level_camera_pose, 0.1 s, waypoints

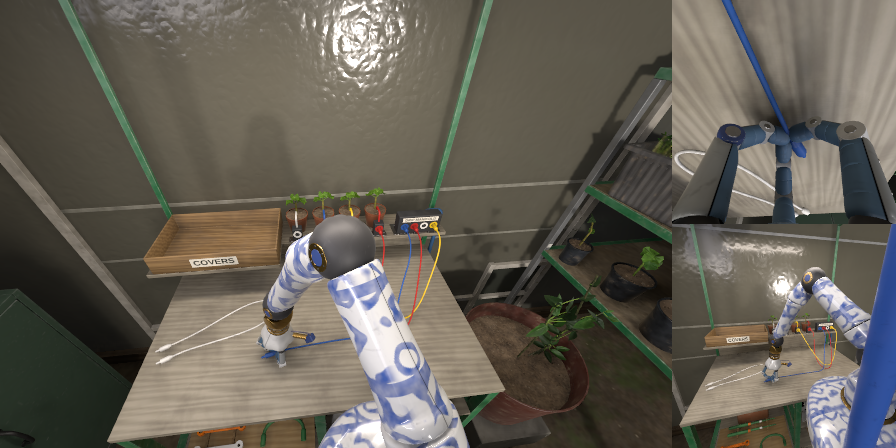R -175 782 377, -15 99 3, -59 -7 -80, 0, tips 0 -1 131, 11 8 131, -9 4 131. Base. Camera 794, 0 62 79, 100 0 0
R456695344485599503441493420000t500500500i500500500m500500500 B500500500

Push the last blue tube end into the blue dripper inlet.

R456693344485599503441493420000t500508494i490492493m509495494
